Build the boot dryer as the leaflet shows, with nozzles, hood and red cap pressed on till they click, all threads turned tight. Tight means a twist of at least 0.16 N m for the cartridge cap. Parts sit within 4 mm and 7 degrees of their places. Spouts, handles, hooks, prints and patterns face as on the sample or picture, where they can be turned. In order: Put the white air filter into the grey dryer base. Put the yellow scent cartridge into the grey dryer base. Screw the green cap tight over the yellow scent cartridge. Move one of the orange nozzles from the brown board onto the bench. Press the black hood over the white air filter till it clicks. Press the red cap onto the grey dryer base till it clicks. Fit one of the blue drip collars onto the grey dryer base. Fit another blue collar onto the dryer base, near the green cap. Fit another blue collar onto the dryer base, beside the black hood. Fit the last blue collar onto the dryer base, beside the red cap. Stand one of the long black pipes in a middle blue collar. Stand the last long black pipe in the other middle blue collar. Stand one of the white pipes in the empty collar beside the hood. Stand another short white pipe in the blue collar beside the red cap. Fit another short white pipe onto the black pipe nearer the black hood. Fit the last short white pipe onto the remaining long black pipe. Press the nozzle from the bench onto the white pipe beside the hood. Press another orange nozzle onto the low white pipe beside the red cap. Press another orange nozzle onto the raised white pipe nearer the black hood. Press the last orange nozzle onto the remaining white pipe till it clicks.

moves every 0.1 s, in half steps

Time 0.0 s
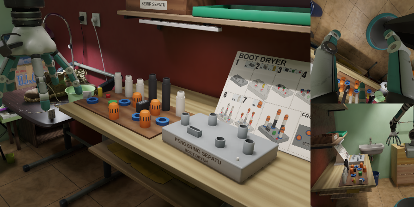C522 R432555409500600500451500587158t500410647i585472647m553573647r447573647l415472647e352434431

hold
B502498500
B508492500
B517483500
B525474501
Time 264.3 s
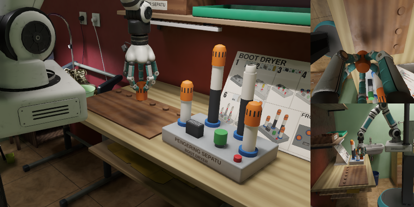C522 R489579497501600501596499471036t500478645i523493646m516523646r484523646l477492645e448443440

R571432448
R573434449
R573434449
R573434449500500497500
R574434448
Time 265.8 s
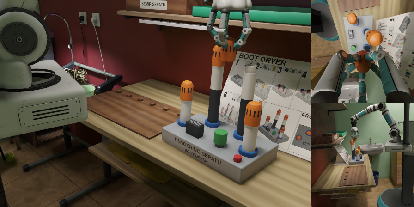C522 R556535461502600501596499473036t500478645i523493646m516523646r484523646l477493645e462443424

R593488469
R572502477500498500500
R546512485
R520510493
hold
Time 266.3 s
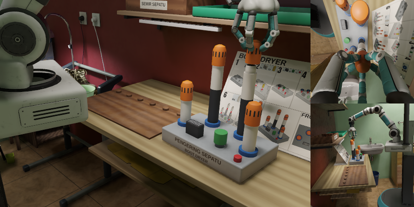C522 R570536457501600501597499474036t500478645i523493646m516523646r484523646l477493645e475450425

hold
hold
R495504496498500499500
R492512497497500500500
R494520498t500528482m476466469l536516472
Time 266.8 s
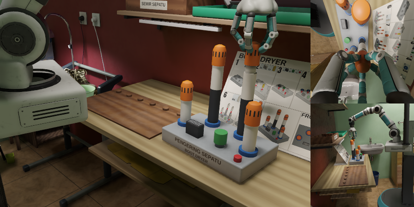C522 R569538457501600500597499474036t500478645i523493646m516523646r484523646l477493645e474450425

R497526498
R498526496
R500520497
R498512499
hold
hold
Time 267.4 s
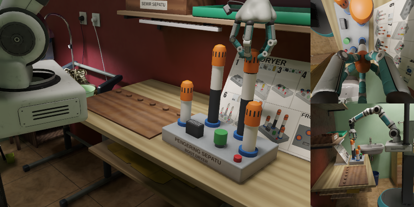C522 R569543457502600499597498474036t500478645i523493646m516523645r484523645l477493645e475451426

hold
R498514499
R498524499
R497530498
R497536498t500529481m476467472r524466471l538511471
R497536498
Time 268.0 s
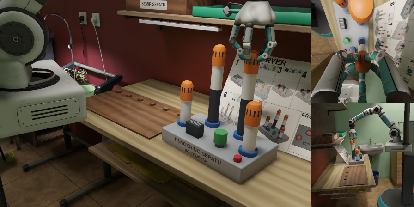C522 R569544456503600500596497474036t500479645i523493645m516523645r484523645l477493645e476451426

R498536499
hold
hold
R498516499t500522487i468509479m481473481r519472481l530510481
R498500499t500508496i488504495m493490495r507490495l511504495
R498498499t500499500i499500500m500500501r501500500l501500500
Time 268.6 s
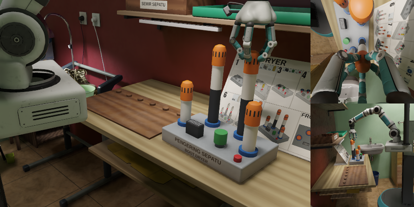C522 R569544457501600499597498474038t500477645i524493646m516524646r483524646l476492645e476451426

Ri500500499m500500499r500501500l500500499
Ri500500499m500500499l500500499
R497500498t500500499i500500499m500500499r500500499l500500499
Rt500498500i502499500m501501500r499501500l498500500
R498496499t500491500i507497500m504505500r496505500l494498500
R500482497t500485501i512495500m507509501r493509500l488496501
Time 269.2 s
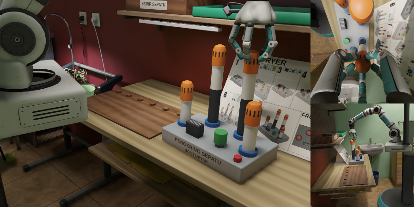C522 R569544457501600499597499474046t500473645i528492646m519527646r481527646l473491645e476451426

R500464497t500488501i510496501m506507501r494507500l490497501
R495452494t500494501i506498501m503503501r497503501l494498501
R484450491
R468456486m499499500r501498500
R449466482
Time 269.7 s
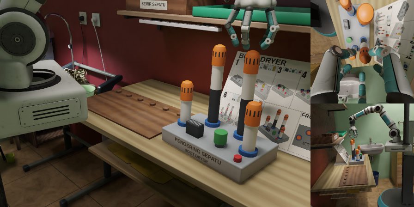C522 R566533455501600500597498474064t500461647i537488647m524533647r476533647l463488646e470447424

R426480475
R411490469
R407498468
R414502471
R434504478
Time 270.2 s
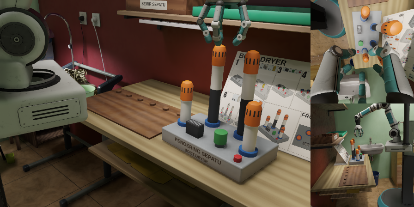C522 R544531448502600500597498474062t500461647i537488647m523532647r477532646l463488646e451438417

R455504484
R477502490
hold
R498498499
hold
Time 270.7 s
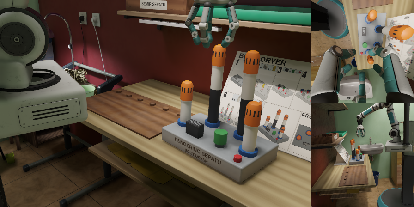C522 R538531446501600500597498474062t500461647i537488647m523532647r477532646l463488646e445437416

hold
hold
hold
hold
hold
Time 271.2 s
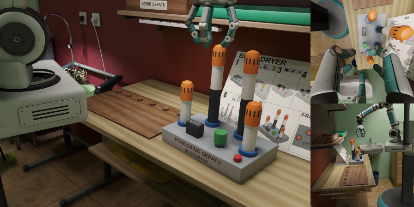C522 R538531446501600499597499474062t500461647i537488647m523532647r477532646l463488646e445437416

hold
hold
hold
hold
hold
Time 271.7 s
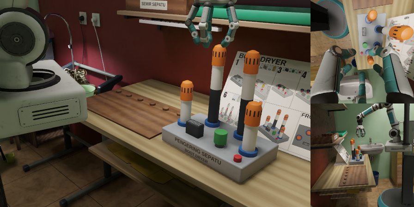C522 R538531446501600499597499474062t500461647i537488647m523532647r477532646l463488646e445437416

done
